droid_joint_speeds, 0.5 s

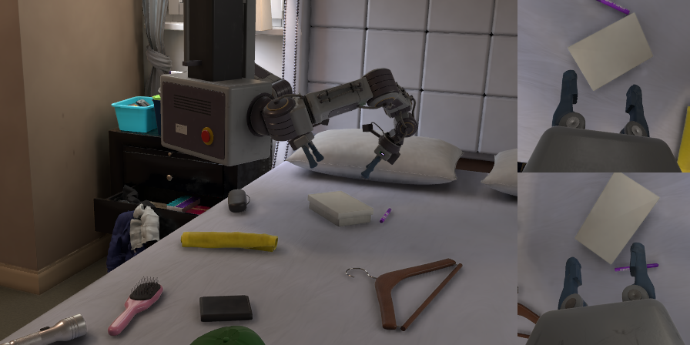R joints 118 39 41 81 52 -58 19, 406 -239 164, -25 49 -84, 89 45 0, 72. L joints 114 10 64 108 35 4 126, 373 -60 163, 25 -49 -84, -89 -45 0, 72. Torso joints 395. Base. Camera -1180 -1366 688, 68 68 -27, 71 -70 2

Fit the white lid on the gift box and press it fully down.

done
